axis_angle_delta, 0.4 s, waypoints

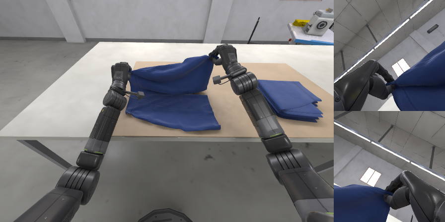R 733 -293 238, 91 18 -38, 38 1 92, 0, tips 17 33 124, 22 48 125, 4 48 126, -13 47 122, -27 49 109. L 768 116 160, 92 -10 -38, -38 4 -92, 1, tips 15 -32 123, 21 -48 125, 8 -48 126, -12 -47 122, -28 -49 109. Base. Head -6 38. Camera 150 -10 480, 69 -8 -72, -10 -99 1

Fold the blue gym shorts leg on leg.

right position: -6.1 0.6 -2.4; rotation: 0.18 0.54 0.82 3.8; thumb: 0.3 3.2 -1.4; index: -0.4 -1.8 -0.9; middle: 0.2 -1.0 -0.6; little: 0.0 0.0 0.0
left position: -4.1 0.3 -1.3; rotation: 0.25 0.97 -0.02 0.9; gripper: 0.0; thumb: 0.4 -2.9 -1.2; index: -0.2 1.8 -0.9; middle: -0.3 1.0 -0.6; ring: 0.0 0.0 0.0; little: 0.0 -0.1 0.0
